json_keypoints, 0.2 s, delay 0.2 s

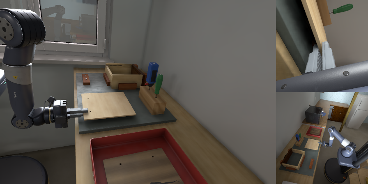R 528 -160 40, 100 1 0, 0 1 100, 6. Base. Camera 502 -755 454, 36 82 -44, 93 -34 14
{"arm": {"points": [408.3, -161.9, 39.8, 528.3, -160.6, 27.4, 528.2, -160.4, 52.9]}, "base": [0.0, 0.0, 0.000]}

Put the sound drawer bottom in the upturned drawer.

{"arm": {"points": [415.4, -150.2, 73.2, 535.4, -149.0, 63.8, 535.3, -148.8, 83.8]}, "base": [0.0, -0.1, 0.000]}
